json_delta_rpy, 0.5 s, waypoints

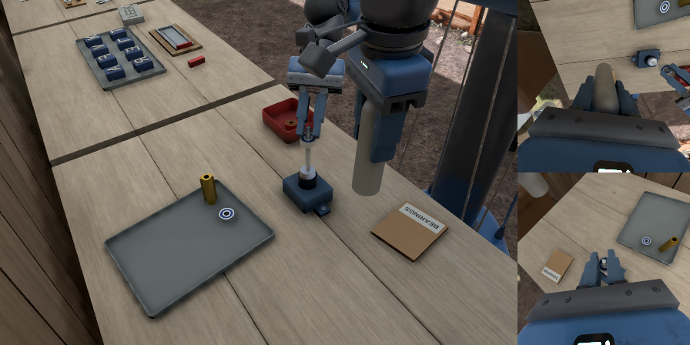R 542 -165 168, 66 32 -68, 44 -90 1, 17. L 634 -3 276, 0 -1 -100, -59 -81 1, 37. Base. Camera 1015 162 591, -53 -52 -67, -65 76 -7

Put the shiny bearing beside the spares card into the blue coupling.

{"right": {"position": {"x": -2.1, "y": -1.1, "z": -76.3}, "rotation": {"roll": -0.3, "pitch": 1.7, "yaw": 0.0}}, "left": {"position": {"x": 3.2, "y": -1.6, "z": -0.1}, "rotation": {"roll": 0.1, "pitch": 0.2, "yaw": 0.0}, "grip": 0.29}, "base": {"forward": 0.1, "left": 0.0, "turn_left": 0.0}}
